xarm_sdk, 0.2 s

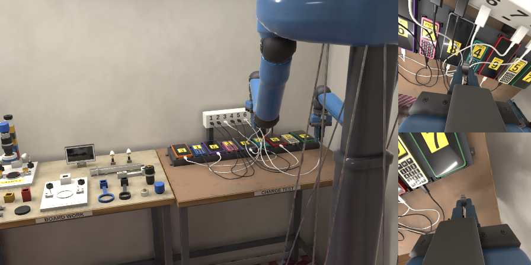R 451 -182 899, 0 0 -100, -20 -98 0, 11. L 570 85 961, 0 0 -100, 18 -98 0, 15. Base. Camera -1183 803 1608, 91 -23 -34, -25 -97 -3
right.set_servo_cartesian([451.2, -182.1, 898.5, -179.9, 0.2, -11.6])
right.set_gripper_position(98)
left.set_servo_cartesian([570.1, 84.9, 960.9, -179.7, 0.0, 10.2])
left.set_gripper_position(134)
base.move(0.0, 0.0, 0.0)

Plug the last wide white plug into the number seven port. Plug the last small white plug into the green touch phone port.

right.set_servo_cartesian([472.9, -180.9, 887.8, -180.3, -0.1, -3.6])
right.set_gripper_position(0)
left.set_servo_cartesian([616.1, 66.6, 965.0, -180.1, -0.4, 2.8])
left.set_gripper_position(0)
